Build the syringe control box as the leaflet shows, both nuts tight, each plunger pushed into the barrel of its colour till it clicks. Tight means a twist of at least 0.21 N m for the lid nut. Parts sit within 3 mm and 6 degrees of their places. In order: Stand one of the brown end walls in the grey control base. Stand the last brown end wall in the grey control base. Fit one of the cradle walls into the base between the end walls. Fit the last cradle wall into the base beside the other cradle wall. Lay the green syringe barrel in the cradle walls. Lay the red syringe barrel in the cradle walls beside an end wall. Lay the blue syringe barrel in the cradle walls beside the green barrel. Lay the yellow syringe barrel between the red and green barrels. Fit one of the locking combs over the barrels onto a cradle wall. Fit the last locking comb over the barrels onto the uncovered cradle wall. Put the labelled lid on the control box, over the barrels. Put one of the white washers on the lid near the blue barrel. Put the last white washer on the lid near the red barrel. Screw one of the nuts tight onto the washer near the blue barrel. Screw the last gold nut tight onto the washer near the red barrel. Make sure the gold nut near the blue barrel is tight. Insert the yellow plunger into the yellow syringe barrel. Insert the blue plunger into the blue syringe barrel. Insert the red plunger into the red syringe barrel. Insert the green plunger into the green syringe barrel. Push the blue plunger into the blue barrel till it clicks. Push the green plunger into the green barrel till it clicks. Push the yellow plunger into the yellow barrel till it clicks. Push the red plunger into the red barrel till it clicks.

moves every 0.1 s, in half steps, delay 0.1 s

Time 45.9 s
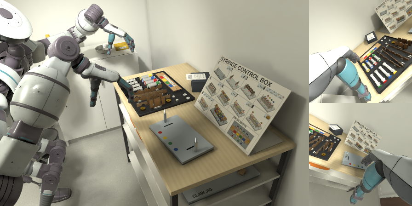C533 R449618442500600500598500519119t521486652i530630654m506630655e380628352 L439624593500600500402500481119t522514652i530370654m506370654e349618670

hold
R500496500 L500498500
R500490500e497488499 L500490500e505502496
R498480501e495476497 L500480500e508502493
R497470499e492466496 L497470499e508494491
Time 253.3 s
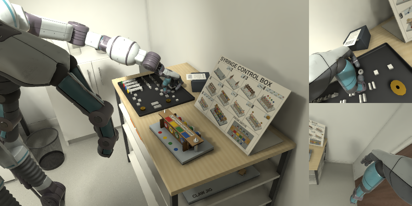C533 R464548310500600501599500487119t521486652i530630654m506630655e360554253 L514681558500600501415501448018t524469633i525415635m508446593e385588573

hold
Lt500497500i500504500
Lt501495500i501505500
Li501505500
Lt500497500i501505500
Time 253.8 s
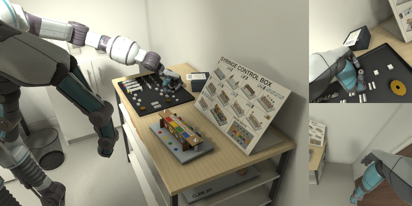C533 R464548310500600501599500487119t521486652i530630654m506630655e360554253 L514681558500600501415501448013t524466633i526419635m508446593e385588573

Li501505500
Lt499499500i500505500
Lt500498500i500505500
Lt500497500i500505500
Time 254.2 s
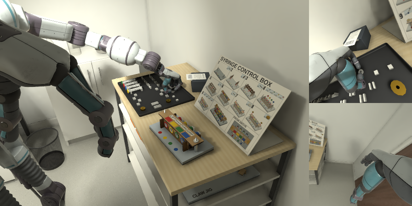C533 R464548310500600501599500487119t521486652i530630654m506630655e360554253 L514681558500600501415501448008t524463633i527424635m508446593e385588573

Lt500496500i500505500
Lt500496500i501505500
Lt500500499i500501500
Lt501498498i501502498m500500499
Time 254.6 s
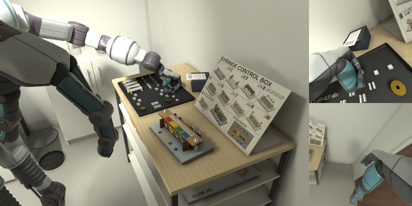C533 R464548310500600501599500487119t521486652i530630654m506630655e360554253 L514681558500600501415501448003t524461634i527428636m508446593e385588573

Lt501497498i501503497m500501496
hold
Lt500495499i500504499m500500496
Lm500500496
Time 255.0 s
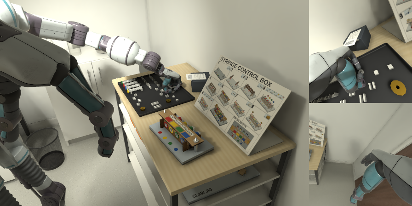C533 R464548310500600501599500487119t521486652i530630654m506630655e360554253 L514681558500600501415501448003t524461633i527429635m509446589e385588573

Lm500500496
hold
Lm500500496
L502498499
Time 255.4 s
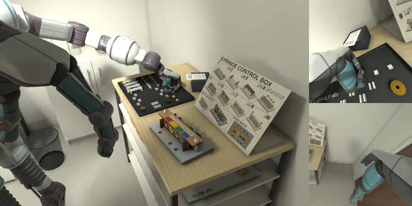C533 R464548310500600501599500487119t521486652i530630654m506630655e360554253 L514681558500600501415501448003t524461634i527428636m509446585e385588573

L500490500
L500484500m500499498
L500482500
L500476500
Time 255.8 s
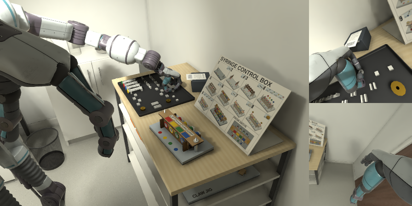C533 R464548310500600501599500487119t521486652i530630654m506630655e360554253 L514679558500600501415501448003t524461634i527428636m509445581e385588573

L500464500
L501446502e499466515
L500428500
L498410492
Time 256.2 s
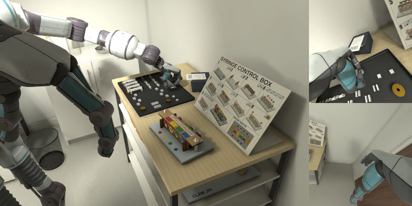C533 R464548310500600500599500487119t521486652i530630654m506630655e360554253 L514670558500600502415501448004t524461634i527428636m509445581e385583576

L493402479
L490416457
L482446426
L478474402501502502500
